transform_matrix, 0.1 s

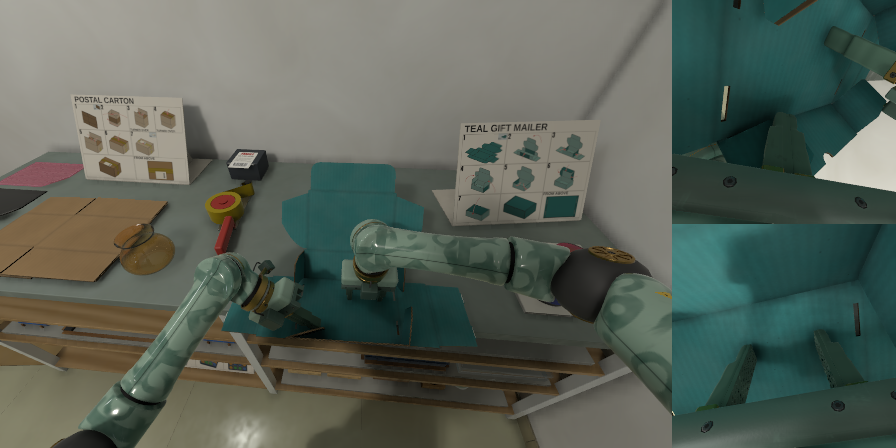R 468 -32 856, 12 1 -99, 3 -100 0, 60. L 382 75 874, -3 -74 -67, 7 -67 74, 0. Base. Head 5 43. Camera 143 8 1389, 73 6 -69, 9 -100 0
right matrix: 0.992 0.033 0.125 0.468 0.033 -0.999 0.007 -0.032 0.125 -0.003 -0.992 0.856; gripper: 0.060
left matrix: 0.997 0.066 -0.026 0.382 0.025 -0.669 -0.743 0.075 -0.067 0.740 -0.669 0.874; gripper: 0.000
base: 0.000 0.000 0.000
head: 0.088 0.757

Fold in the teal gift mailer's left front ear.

right matrix: 0.992 0.034 0.120 0.468 0.033 -0.999 0.013 -0.033 0.121 -0.009 -0.993 0.846
left matrix: 0.999 0.037 0.002 0.400 0.026 -0.671 -0.741 0.099 -0.026 0.740 -0.672 0.881
